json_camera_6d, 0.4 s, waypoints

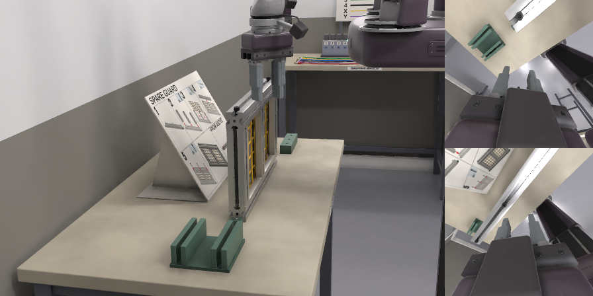R 121 -231 1457, 2 96 28, 81 -18 56, 40. L 92 -112 1199, 3 96 28, 87 -16 46, 40. Base. Camera 537, -3 -96 -28
{"right": {"position": [0.121, -0.231, 1.457], "rotation": [-0.593, -0.213, 0.777, 0.805, -0.184, 0.564], "gripper": 0.040}, "left": {"position": [0.092, -0.112, 1.199], "rotation": [-0.486, -0.231, 0.843, 0.873, -0.164, 0.459], "gripper": 0.040}, "base": [0.000, 0.000, 0.000]}

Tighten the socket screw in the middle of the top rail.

{"right": {"position": [0.140, -0.246, 1.458], "rotation": [-0.591, -0.210, 0.779, 0.806, -0.195, 0.559], "gripper": 0.040}, "left": {"position": [0.092, -0.112, 1.199], "rotation": [-0.485, -0.231, 0.843, 0.874, -0.163, 0.458], "gripper": 0.040}, "base": [0.000, 0.000, 0.000]}
